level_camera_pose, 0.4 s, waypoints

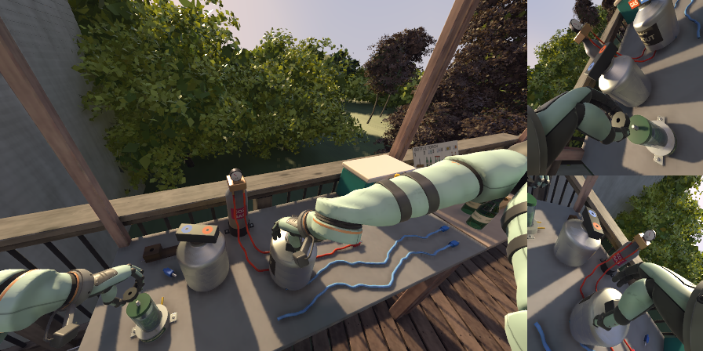R 63 393 287, 0 100 0, -55 0 83, 63, tips 12 1 104, 20 77 105, 5 77 106. L -318 475 210, 1 100 0, -38 0 -93, 22, tips 13 -21 104, 20 -56 105, 6 -56 105. Base. Camera 666, 1 53 85, 100 -1 0
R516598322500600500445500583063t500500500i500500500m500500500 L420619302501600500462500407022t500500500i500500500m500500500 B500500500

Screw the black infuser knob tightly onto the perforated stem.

L420619302501600500462500407007t502489498i499506499m500504499
